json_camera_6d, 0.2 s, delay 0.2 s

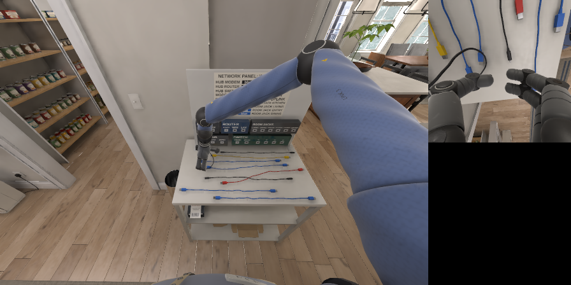R -65 138 894, -7 73 68, -22 66 -72, 22, tips 0 -23 159, 15 21 160, -15 22 160. Base. Head 0 42. Camera 811, 0 -74 -67
{"arm": {"position": [-0.065, 0.138, 0.894], "rotation": [0.972, 0.205, -0.115, -0.223, 0.656, -0.721], "gripper": 0.022, "thumb": [0.000, -0.023, 0.159], "index": [0.015, 0.021, 0.160], "middle": [-0.015, 0.022, 0.160]}, "base": [0.000, 0.000, 0.000], "head": [0.000, 0.734]}

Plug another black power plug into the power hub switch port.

{"arm": {"position": [-0.062, 0.183, 0.893], "rotation": [0.997, 0.038, 0.069, 0.026, 0.673, -0.739], "gripper": 0.022, "thumb": [0.000, -0.023, 0.159], "index": [0.015, 0.021, 0.160], "middle": [-0.015, 0.022, 0.160]}, "base": [0.000, 0.000, 0.000], "head": [0.002, 0.733]}
